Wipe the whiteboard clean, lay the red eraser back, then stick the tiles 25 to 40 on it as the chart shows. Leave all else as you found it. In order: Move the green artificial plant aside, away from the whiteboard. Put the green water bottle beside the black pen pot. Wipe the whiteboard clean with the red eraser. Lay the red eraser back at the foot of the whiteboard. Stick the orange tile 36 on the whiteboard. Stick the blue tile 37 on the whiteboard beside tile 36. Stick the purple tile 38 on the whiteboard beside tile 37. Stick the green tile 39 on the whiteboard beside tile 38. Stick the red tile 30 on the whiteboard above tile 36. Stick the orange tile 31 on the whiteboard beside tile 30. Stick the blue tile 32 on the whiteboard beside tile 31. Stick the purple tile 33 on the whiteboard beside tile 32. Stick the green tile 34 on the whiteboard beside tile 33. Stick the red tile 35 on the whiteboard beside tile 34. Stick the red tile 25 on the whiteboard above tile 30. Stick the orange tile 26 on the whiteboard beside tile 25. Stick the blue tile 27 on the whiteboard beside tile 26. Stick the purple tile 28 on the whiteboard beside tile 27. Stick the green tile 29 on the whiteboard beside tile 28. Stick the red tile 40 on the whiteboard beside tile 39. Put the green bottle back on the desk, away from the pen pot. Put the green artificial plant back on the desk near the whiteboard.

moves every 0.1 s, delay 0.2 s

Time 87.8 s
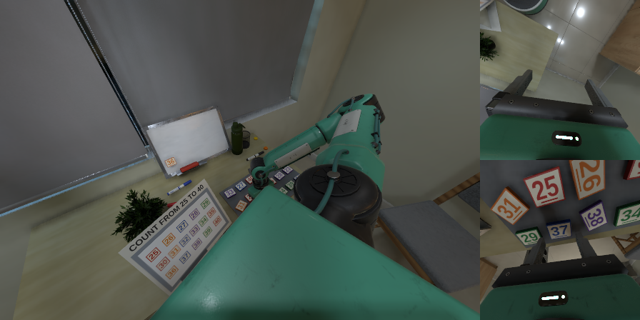C545 R527670343514597479582500557063e592560363 L337543200500600500438500422110e387515126 E450545

R501507499
R501502499
hold
hold
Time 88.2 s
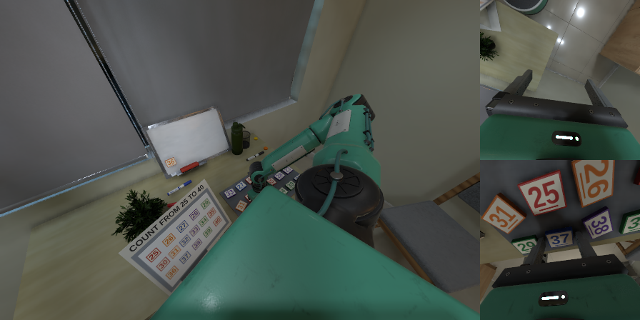C545 R527674343515596479582500557063e588561365 L337543200500600500438500422110e387515126 E450545

R501500500500500500479
hold
R500499499
hold
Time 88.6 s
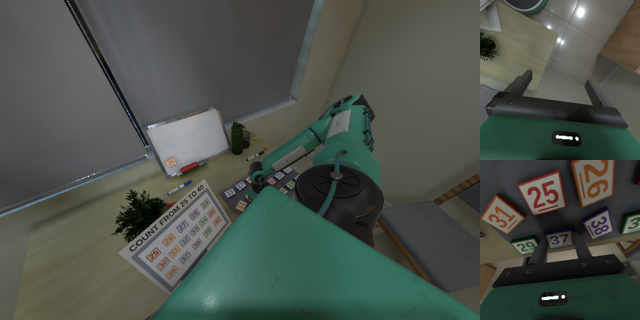C545 R527675343515596479582500557051e588561365 L337543200500600500438500422110e387515126 E450545

hold
hold
R501492500501500501500
R499484501
R490473506503500502500
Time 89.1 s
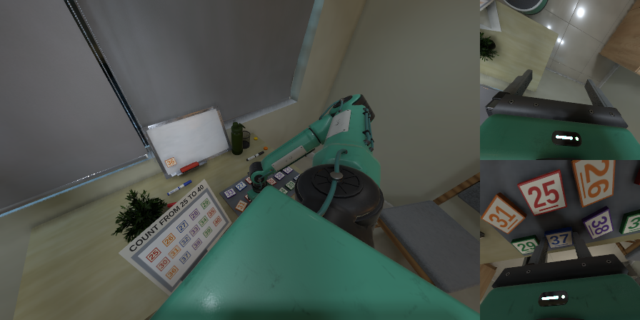C545 R527674343515597479582500557051e589561365 L337543200500600500438500422110e387515126 E450545

R478465513506500504500
R462468523509499507500
R450476531512499509500
R443483536514500510500
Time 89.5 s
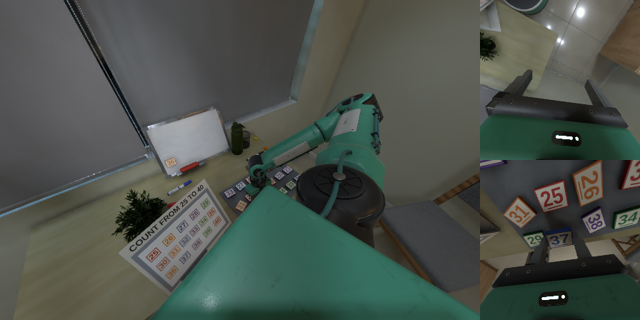C545 R520662347510598485582500557051e591559364 L337543200500600500438500422110e387515126 E450545

R441488537515500510500e467503519
R441491537515500511500e462501519
R441492537515500511500
R441493537515500511500
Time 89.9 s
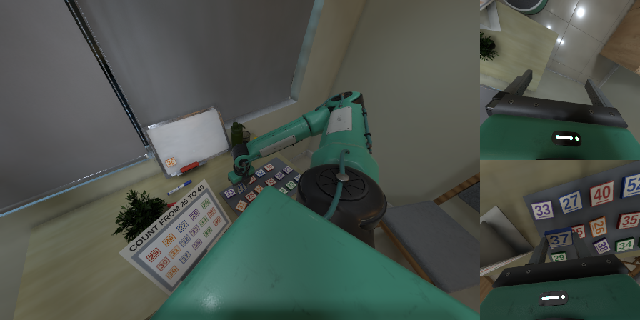C545 R495655362496600505581500558051e578560371 L337543200500600499438500422110e387515125 E450545

R441495537516499511500
R442496538516499511500e457506512
R442497538515500511500e456507510
R442497538515500510500e455508508
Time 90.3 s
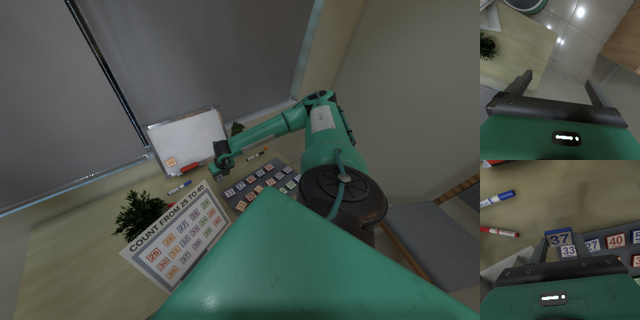C545 R468653378480594527581501559051e561562376 L337543200500600500438500422110e387515125 E450545

R442498538515500510500e455513505
R443499538514500510500e456513503
R445501538513499510500e457516500
R452505537511499508500e459516498
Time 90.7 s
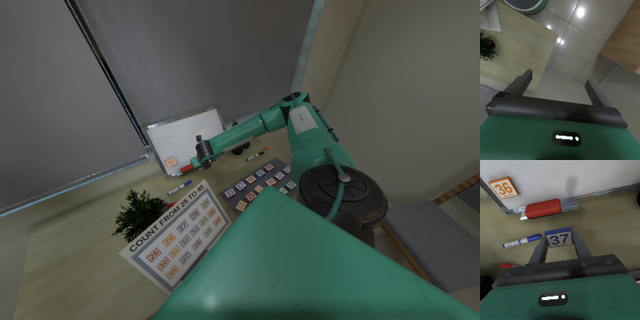C545 R442652394466582546581501559051e542567378 L337544200500600500438500422110e387515125 E450545

R461508533508500506500e464516496
R475508524505500503500e473512496
R488508515e482508497
R497505507
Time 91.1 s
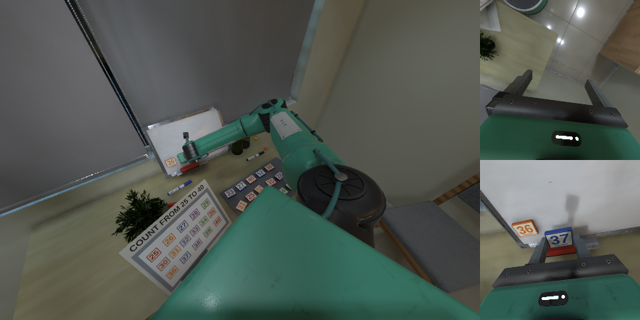C545 R422654409458572556581501559051e527572377 L337543200500600500438500422110e388515125 E450545

R501501502
hold
hold
R501500500
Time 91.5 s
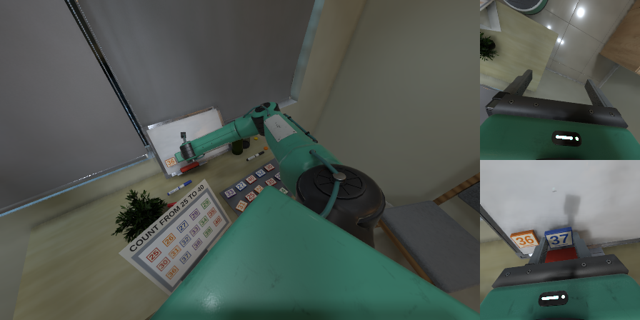C545 R420656412458571557581501559051e525573376 L337543199500600500438500422110e387515125 E450545

hold
hold
R502500500
hold
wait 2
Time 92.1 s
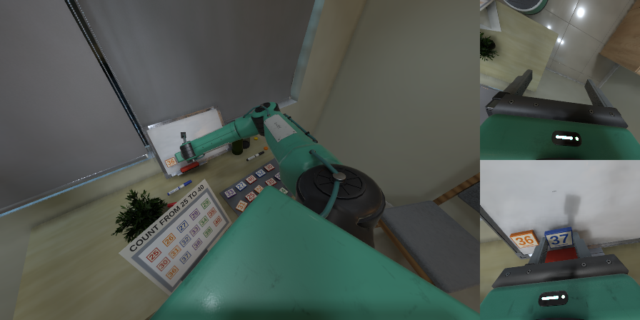C545 R420656412458571557581500559051e525573376 L337543200500600500438500422110e387515125 E450545

R500500502
R498501504
R496503505
R496503504
R498501503
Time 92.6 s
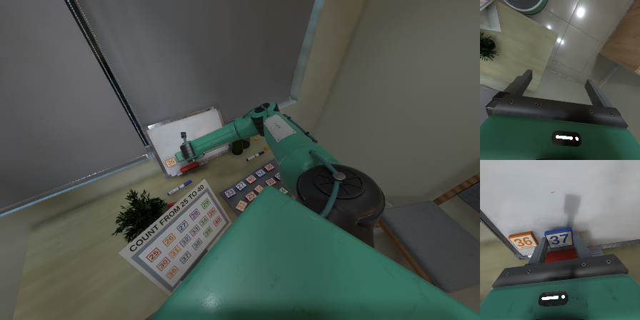C545 R419657413458571557581501559051e524574376 L337543200500600500438500422110e387515125 E450545

R500500501500500501510
R502499501500500501509
R502499500
hold
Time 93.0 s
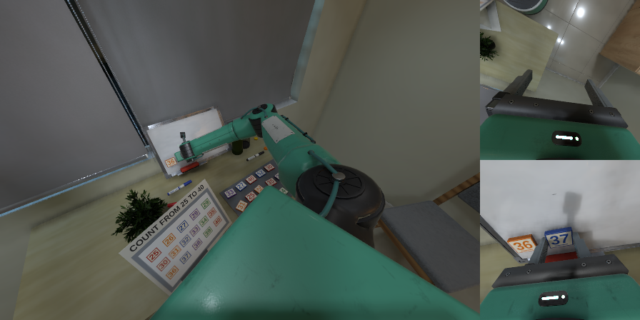C545 R418658414458571556581501559060e523575376 L337543200500600500438500422110e388515125 E450545

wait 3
R501499500
R501498500
hold
hold
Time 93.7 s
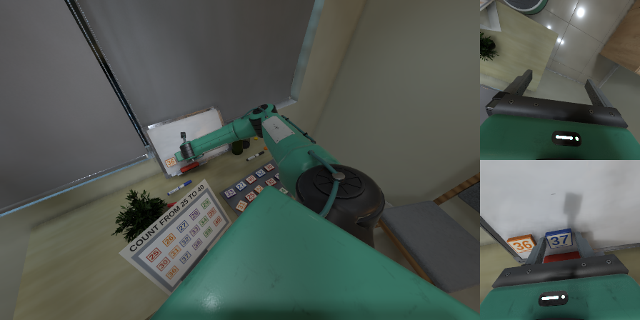C545 R418658414457571557581501559060e523575376 L337543200500600500438500422110e387515125 E450545

hold
R503498498
R505496496
R507493492
R511491487
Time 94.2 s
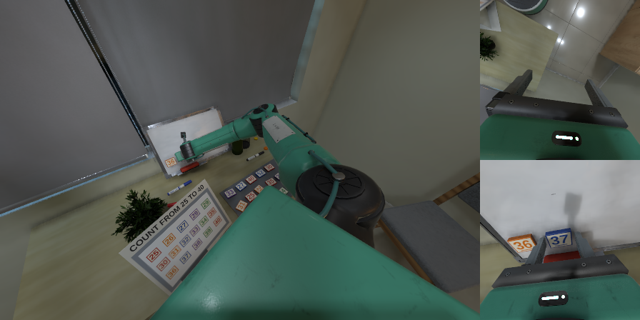C545 R419657414457571557581501559060e525574376 L337543200500600500438500422110e388515125 E450545

R524489479496503501500e521492503
R538489472491506502500e533487504
R551492469487508503500
R559496468483510503500
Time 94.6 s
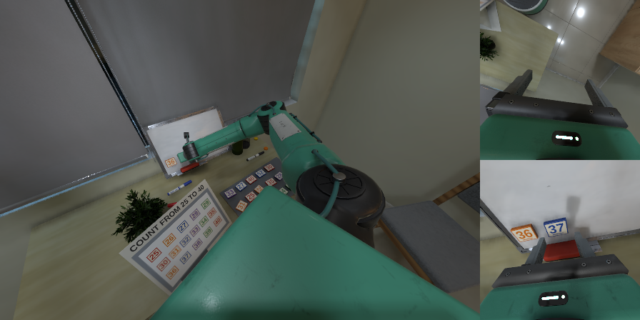C545 R429653405459573554583506555060e535571378 L337544199500600500438500422110e388515125 E450545

R563498468480512503500e555490495
R564500469479514503500e553487492
R564502470480515502500
R564502470480515501500
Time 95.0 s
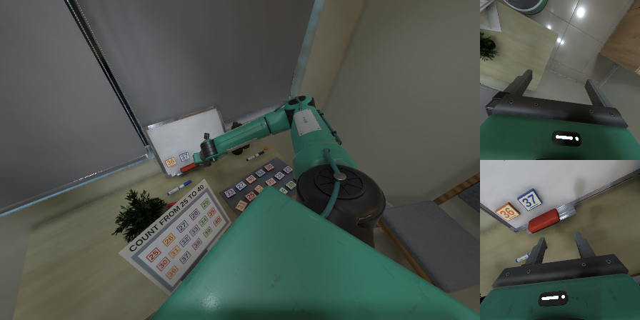C545 R455652392464585539591522536060e559566376 L337543200500600500438500422110e387515125 E450545

R565502470479516500500
R565503470479516499500
R565503470480517498500
R565504470480517497500
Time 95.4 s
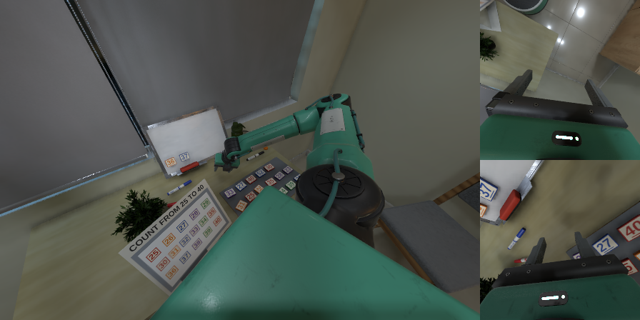C545 R483653380471593520596529506060e583561368 L337543200500600500438500422110e387515125 E450545

R565505470480517497500
R565506470481517496500
R565508471481518494500
R563510472482517493500e529488472
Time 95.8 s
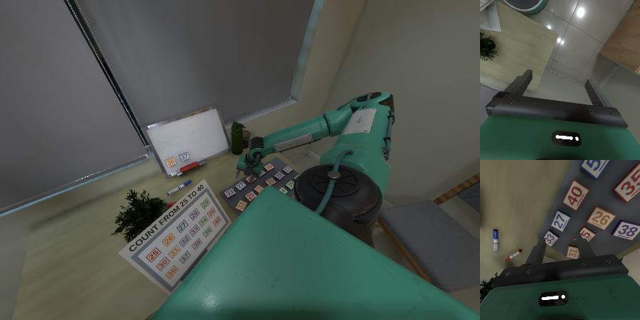C545 R511655368478598500594521475060e602554356 L337543200500600500438500422110e387515126 E450545

R557515475484515493500e521493478
R547519479487513494500
R530520487492508496500
R515517493496504498500
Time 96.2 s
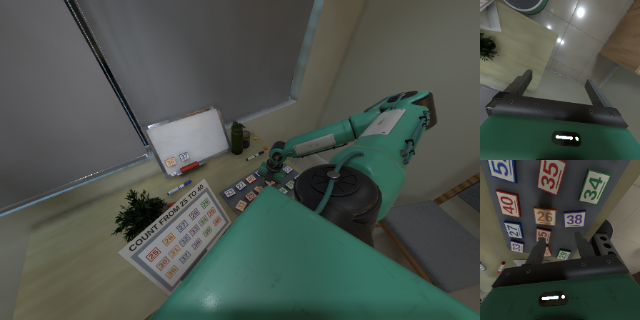C545 R535661358485597481587504450060e612550346 L337543200500600500438500422110e387515126 E450545

R505509498
hold
hold
hold
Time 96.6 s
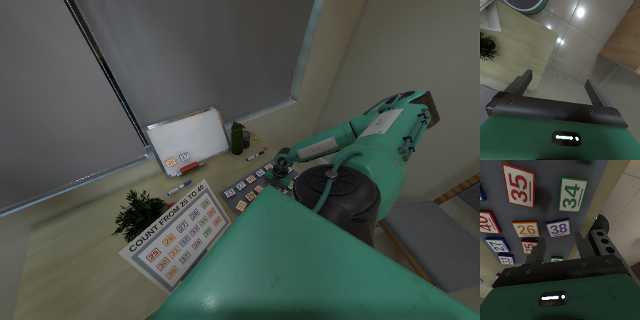C545 R539666357486597478585500447060e611550347 L337543200500600499438500422110e387515126 E450545

R500504499
R500510500
R500516500
R500517500
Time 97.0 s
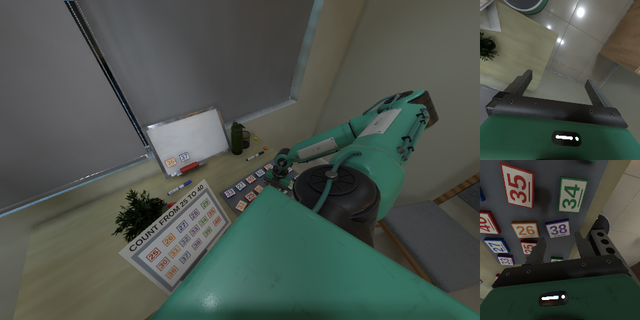C545 R539668357486597478585500447060e610551349 L337543200500600500438500422110e387515126 E450545

R500513499
R500507499500500500500
R501502499
hold
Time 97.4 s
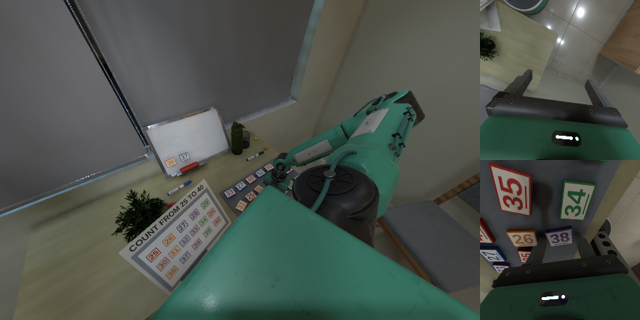C545 R539674357486597478585500447060e607553352 L337543200500600500438500422110e387515126 E450545

hold
R500499500500500500482
hold
hold
hold
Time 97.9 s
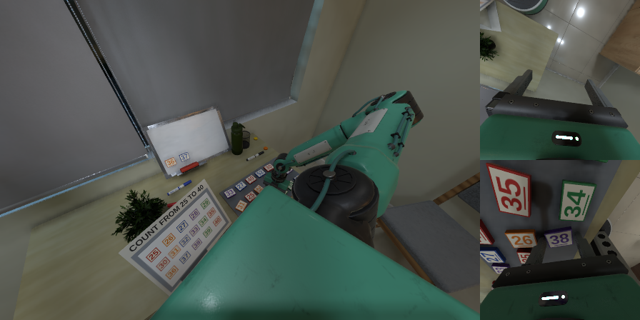C545 R539674357486597478585500447051e606553352 L337543200500600500438500422110e387515126 E450545

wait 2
R501493499
R499485500500499500500
R491473505503496502500
R480465512507493504500
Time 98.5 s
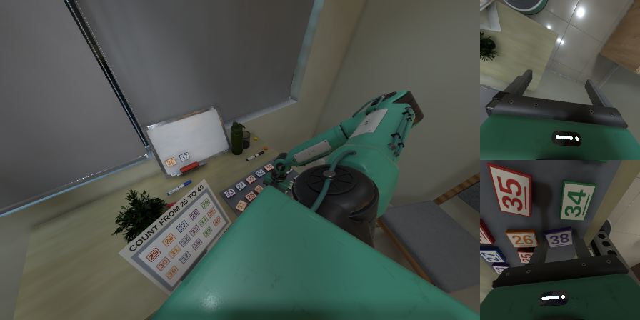C545 R539673357487597478585500447051e608552350 L337543200500600500438500422110e387515126 E450545

R465467521511489505500
R452475530515485506500
R445483535518482506500
R443488536519481506500
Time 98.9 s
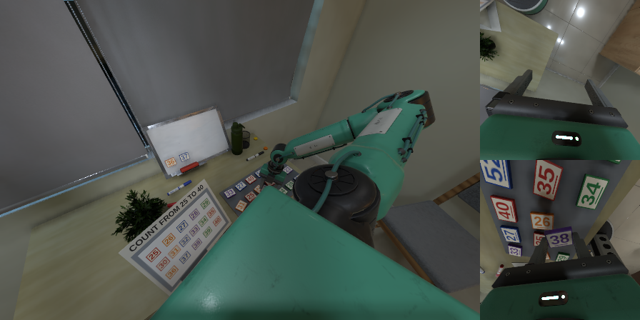C545 R527659364483598488591511460051e607552351 L337543200500600500438500422110e386515126 E450545

R443490536520482506500
R443492536520482505500
R443494536521482503500e460513528
R443495537521483502500e458511526
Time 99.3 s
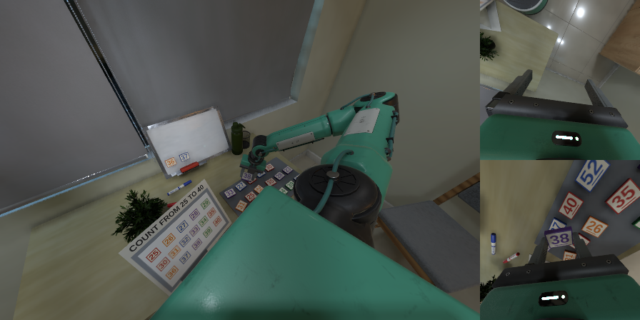C545 R502654379475596510596526492051e594558362 L337543200500600499438500422110e387515126 E450545

R443495538522483501500e455511524
R444497537522484500500e452511522
R444497537522485499500
R444498537521485498500
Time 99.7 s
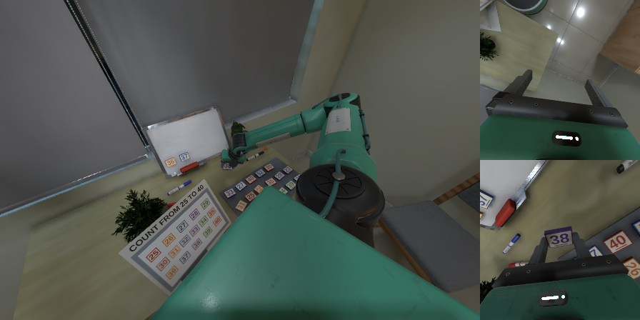C545 R476653395467589531593526526051e575563372 L337543200500600500438500422110e387515125 E450545

R445500537521486497500
R447501538520487497500e447512510
R454505536516490497500e449510507
R463508532512493498500e457512503
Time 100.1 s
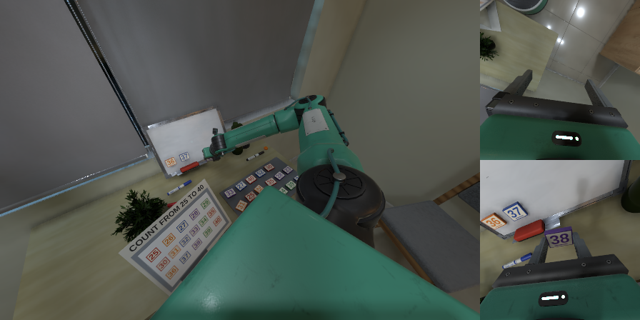C545 R451652411461578549585511551051e553568377 L337543200500600500438500422110e387515125 E450545

R477509523507496499500e469510501
R489508515
R497504508501500500500
hold
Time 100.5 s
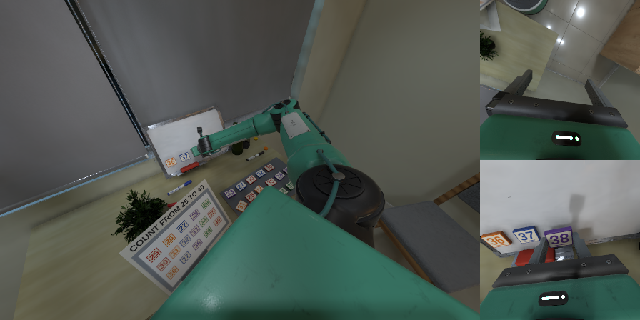C545 R437656422458571556580501560051e540571377 L337544200500600500438500422110e388515125 E450545

hold
hold
R500501502
R500503505
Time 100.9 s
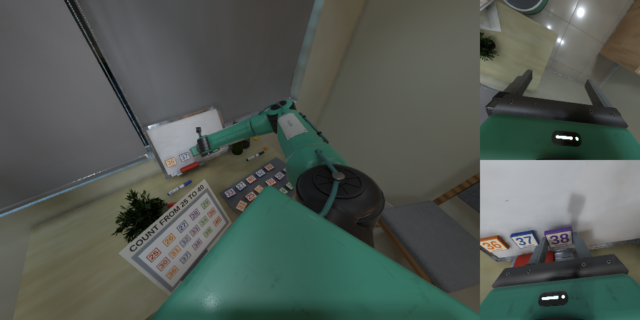C545 R436657424458571557580500560051e539572377 L337543200500600500438500422110e387515125 E450545

R499504506
R498503505
R498501503
R499500501500500500510
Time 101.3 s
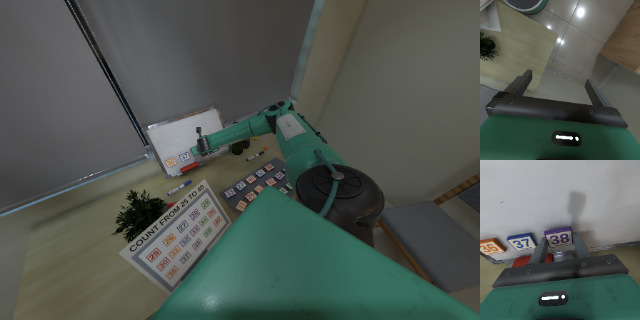C545 R435658426458571557580500559051e537573377 L337543200500600500438500422110e387515125 E450545

R501500500500500500509
hold
R501499499
hold
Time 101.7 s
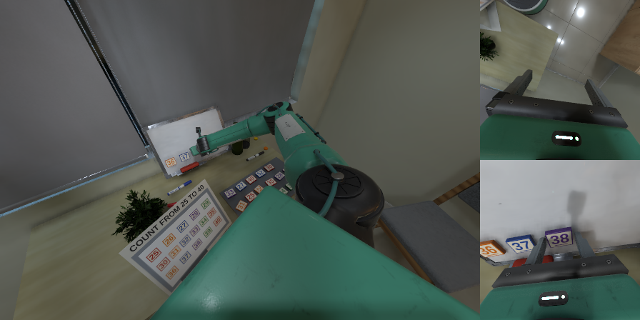C545 R435659426458571556580500559060e537573377 L337543200500600500438500422110e387515125 E450545

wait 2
R503498498
R504496496
R506493493
R510491488500500500503
R523490482497500498500
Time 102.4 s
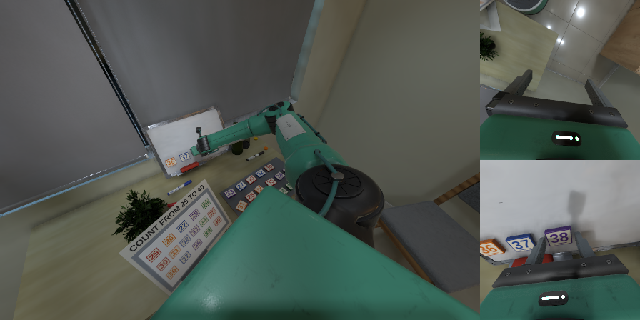C545 R436658425458571556580500560060e539572377 L337543200500600500438500422110e387515125 E450545

R536489476494500496500e531484500
R550491474491500493500e538481498
R559495473488500490500e542482495
R563498475486499489500e544482492
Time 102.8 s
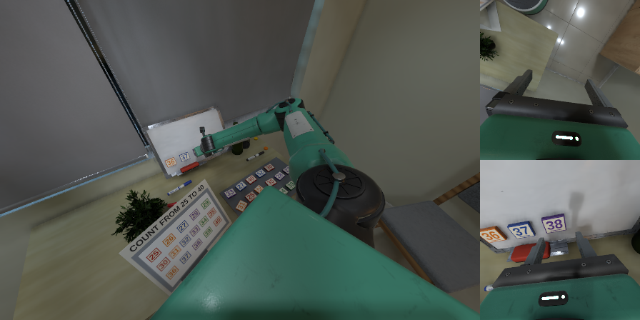C545 R447654417461576552580500560063e553566377 L337543199500600500438500422110e387515125 E450545

R565500476485499488500e541484490
R565501476485499488500
R565501476485499488500
R566502476484499488500
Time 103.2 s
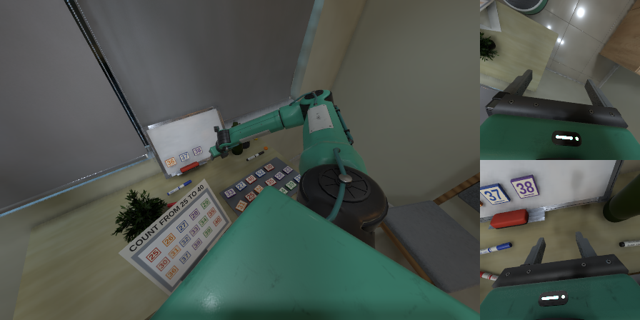C545 R474653407475590536580498560063e572560373 L337543200500600500438500422110e387515125 E450545

R566501477484499488500
R566501478484499488500
R566502477484499488500
R566502477484499488500
